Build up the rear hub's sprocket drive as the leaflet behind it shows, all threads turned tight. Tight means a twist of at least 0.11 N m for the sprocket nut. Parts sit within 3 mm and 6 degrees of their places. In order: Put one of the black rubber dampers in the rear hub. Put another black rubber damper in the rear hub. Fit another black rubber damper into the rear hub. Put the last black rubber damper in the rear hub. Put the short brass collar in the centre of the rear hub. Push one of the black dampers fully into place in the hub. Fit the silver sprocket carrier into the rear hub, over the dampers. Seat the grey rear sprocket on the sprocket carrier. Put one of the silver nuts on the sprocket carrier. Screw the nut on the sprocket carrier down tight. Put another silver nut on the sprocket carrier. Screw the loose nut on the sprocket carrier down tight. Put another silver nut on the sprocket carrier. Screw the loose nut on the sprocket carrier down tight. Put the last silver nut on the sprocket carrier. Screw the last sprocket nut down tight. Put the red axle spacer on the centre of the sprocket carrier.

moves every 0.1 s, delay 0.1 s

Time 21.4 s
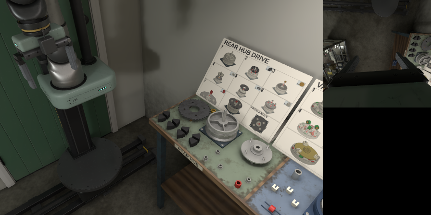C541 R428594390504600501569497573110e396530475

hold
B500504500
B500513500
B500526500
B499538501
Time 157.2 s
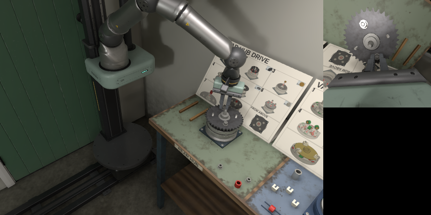C541 R566665443500600500411500546013e491565474

R499499499500552500500
R500499499499543500500
R500500499499530500500
R500499499499516500500
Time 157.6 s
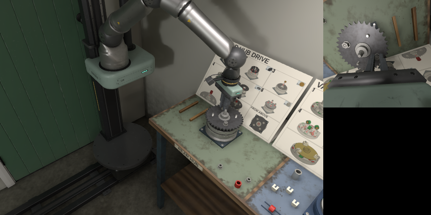C541 R566665443500600500467500595013e495564480

hold
hold
R500499499500508500500e499500499
R500499499500518500500
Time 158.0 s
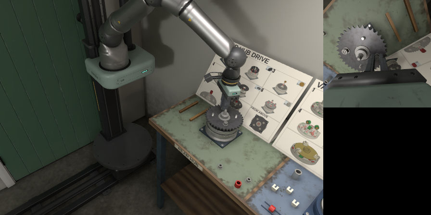C541 R566665443500600500481500598013e496563482

R499499499500527500500
R499499499500534500500
R499500499499531500500e511498516
R499500499499522500500e512499519
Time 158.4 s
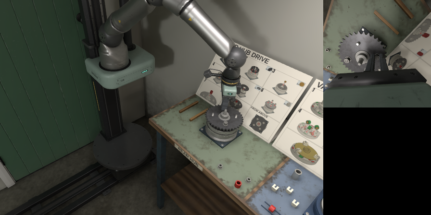C541 R566665443500600500520500598013e498563484

R500499499500512500500
R500499498500505500500
hold
hold
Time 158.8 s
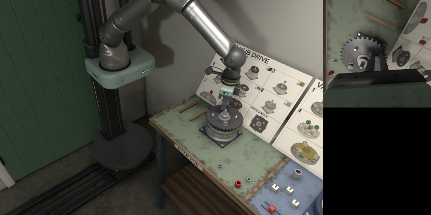C541 R566665443500600501540499592013e501563488

R499500498499501500510
hold
R500500501
hold
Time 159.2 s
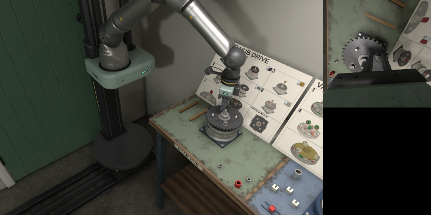C541 R565665442500600500541500591023e501563488

R500496500e502499504
R500488500e502496509
R500477498500495501500e499493508
R498467493500488502500
